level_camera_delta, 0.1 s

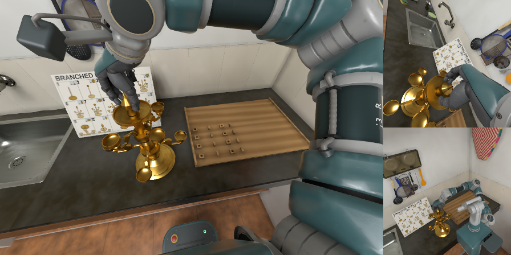R -163 207 255, 0 100 0, -85 0 53, 42, tips 15 18 125, 24 75 125, 6 75 125, -10 41 64, -22 40 58. Base. Head -10 50. Camera 543, 0 77 64, 100 0 0

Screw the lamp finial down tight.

R500501500500444500499t500500499i500500500m500501500r500500501l500500501 B500500500
